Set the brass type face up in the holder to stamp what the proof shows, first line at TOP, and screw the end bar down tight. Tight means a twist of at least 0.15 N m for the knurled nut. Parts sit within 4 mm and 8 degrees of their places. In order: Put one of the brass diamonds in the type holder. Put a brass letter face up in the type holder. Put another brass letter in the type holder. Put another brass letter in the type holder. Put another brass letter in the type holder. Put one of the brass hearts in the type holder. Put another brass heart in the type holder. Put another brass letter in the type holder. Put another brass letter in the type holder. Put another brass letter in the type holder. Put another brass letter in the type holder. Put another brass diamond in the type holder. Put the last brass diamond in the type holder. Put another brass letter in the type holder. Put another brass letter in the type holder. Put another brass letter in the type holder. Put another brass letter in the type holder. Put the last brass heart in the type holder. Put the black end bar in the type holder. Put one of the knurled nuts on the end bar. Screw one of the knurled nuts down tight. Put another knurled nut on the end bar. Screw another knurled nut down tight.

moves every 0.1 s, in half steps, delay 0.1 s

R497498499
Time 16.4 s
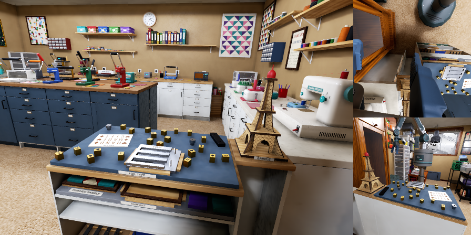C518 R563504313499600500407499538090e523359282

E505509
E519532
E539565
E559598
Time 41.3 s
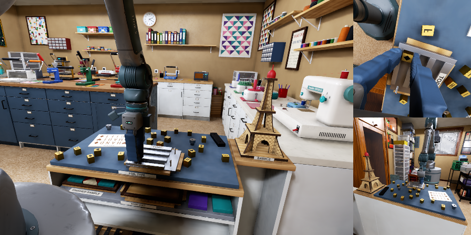C518 R469577385499600495515505599024e458428345

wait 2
R500486498
R500474498
R500460498
R501456504500498500505
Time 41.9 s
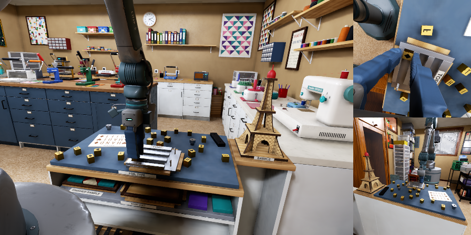C518 R469573385499600496515505599024e458426343

R501468522502480500500
R501488546502456500500
R503498576502428500500
R506498598502408500500
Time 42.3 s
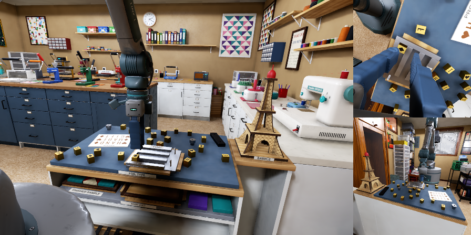C518 R470568392500600496493504600029e456424341

R506496606502398500500
R503496605504398501500
R503502593503412502500
R505510573504428501500
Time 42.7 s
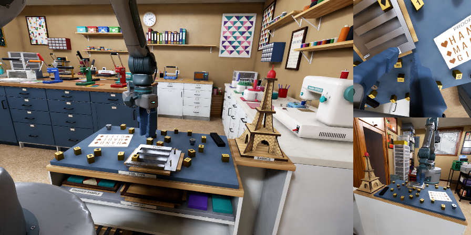C518 R471568415501600498428502569029e456432351

R503518550503448500500
R501518531503468501500
R500510513503484501500
R502502504
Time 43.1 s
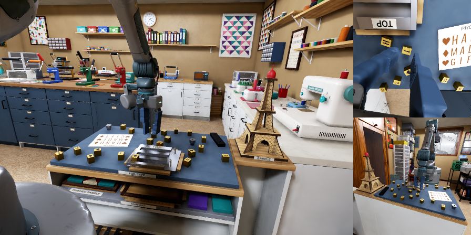C518 R471572425500600500409501541029e457440358

hold
hold
R502506495
R504516494500500500500
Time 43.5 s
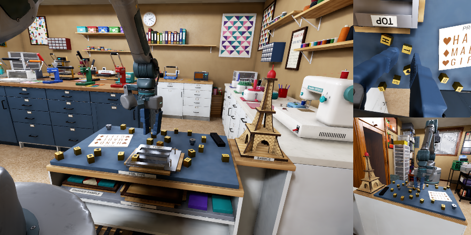C518 R471573426500600500408500540029e457440359

R503530497
R502536499500500500497
R503526497
R505510496
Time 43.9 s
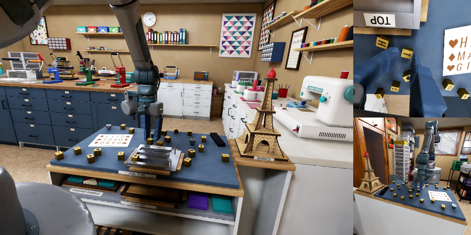C518 R472580425500600500408500540028e458444361

hold
hold
R501498497500500500493
hold
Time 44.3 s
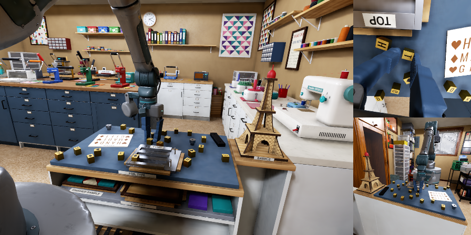C518 R472580425500600500408500540022e458445362

hold
hold
R501488497
R501478497
R499462498
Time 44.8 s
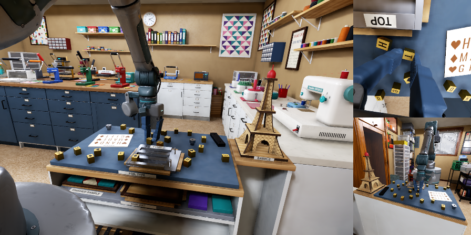C518 R472579425500600500408500540021e459444362

R499450494500504500500
R501446473499522498500
R504450450498544496500
R506464420496570497500
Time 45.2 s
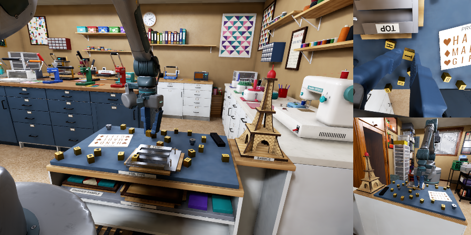C518 R473570421501600499413501550021e457438357

R507480397495592496500
R507492387493602495500
R506498388492602497500
R506506403492590498500
